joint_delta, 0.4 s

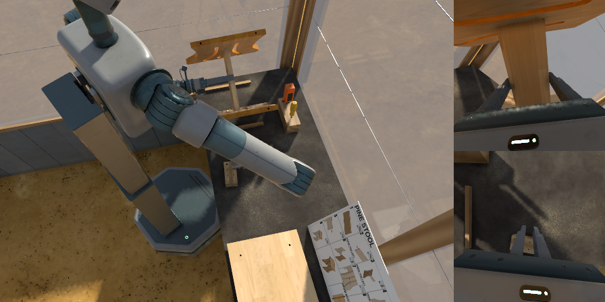R joints 45 53 -114 129 11 -76 137, 318 -280 843, 27 -8 -96, -58 -81 -9, 20. L joints 5 33 -62 117 107 35 -37, 495 15 1046, 87 -50 1, -32 -54 78, 100. Torso joints 935. Base. Camera -110 -730 2099, 29 39 -88, 75 -66 -5

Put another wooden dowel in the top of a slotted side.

R496421502441658565488500 L463473542499488471706490 B500500500
